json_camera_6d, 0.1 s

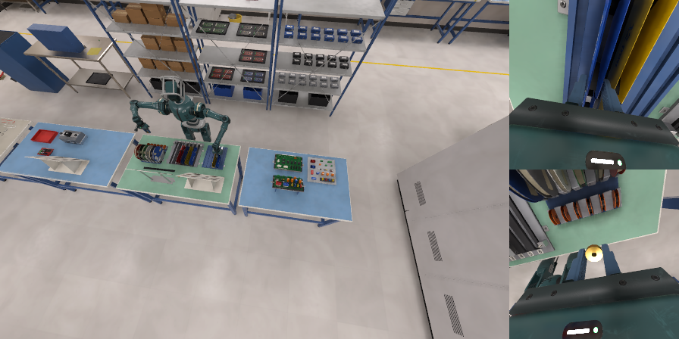R -1221 -432 1947, 0 42 91, -99 -15 7, 29. L -417 -163 2006, 1 43 91, -99 -12 6, 29. Base. Camera 1799, 0 -42 -91
{"right": {"position": [-1.221, -0.432, 1.947], "rotation": [-0.165, 0.898, -0.409, -0.986, -0.148, 0.071], "gripper": 0.029}, "left": {"position": [-0.417, -0.163, 2.006], "rotation": [-0.136, 0.897, -0.420, -0.991, -0.120, 0.063], "gripper": 0.029}, "base": [0.000, 0.000, 0.000]}

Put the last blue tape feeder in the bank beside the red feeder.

{"right": {"position": [-1.221, -0.432, 1.947], "rotation": [-0.165, 0.898, -0.409, -0.986, -0.148, 0.071], "gripper": 0.000}, "left": {"position": [-0.417, -0.163, 2.006], "rotation": [-0.136, 0.897, -0.421, -0.991, -0.121, 0.063], "gripper": 0.000}, "base": [0.000, 0.000, 0.000]}
